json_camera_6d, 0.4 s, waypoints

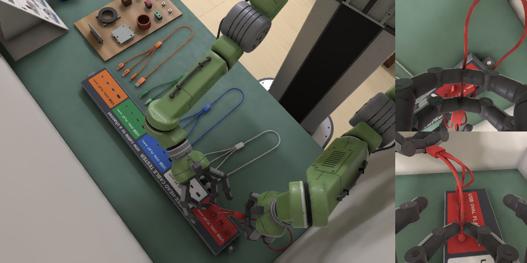R 34 185 896, 48 86 19, -82 51 -27, 87, tips 18 -46 146, 18 57 147, -18 9 146, -18 -8 145. L 134 211 849, -24 33 91, -11 92 -37, 0, tips 18 7 132, 18 -4 132, -18 -6 132, -18 6 132. Base. Camera 980, 6 -36 -93
{"right": {"position": [0.034, 0.185, 0.896], "rotation": [0.326, 0.024, -0.945, -0.816, 0.511, -0.269], "gripper": 0.087, "thumb": [0.018, -0.046, 0.146], "index": [0.018, 0.057, 0.147], "middle": [-0.018, 0.009, 0.146], "ring": [-0.018, -0.008, 0.145]}, "left": {"position": [0.134, 0.211, 0.849], "rotation": [0.966, 0.184, 0.182, -0.107, 0.924, -0.366], "gripper": 0.000, "thumb": [0.018, 0.007, 0.132], "index": [0.018, -0.004, 0.132], "middle": [-0.018, -0.006, 0.132], "ring": [-0.018, 0.006, 0.132]}, "base": [0.000, 0.000, 0.000]}

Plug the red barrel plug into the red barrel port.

{"right": {"position": [0.034, 0.185, 0.896], "rotation": [0.326, 0.024, -0.945, -0.816, 0.511, -0.268], "gripper": 0.088, "thumb": [0.019, -0.046, 0.146], "index": [0.018, 0.058, 0.147], "middle": [-0.018, -0.009, 0.139], "ring": [-0.018, 0.007, 0.140]}, "left": {"position": [0.134, 0.211, 0.849], "rotation": [0.966, 0.184, 0.181, -0.107, 0.924, -0.366], "gripper": 0.000, "thumb": [0.019, -0.021, 0.104], "index": [0.018, 0.033, 0.089], "middle": [-0.018, 0.034, 0.089], "ring": [-0.018, -0.032, 0.089]}, "base": [0.000, 0.000, 0.000]}
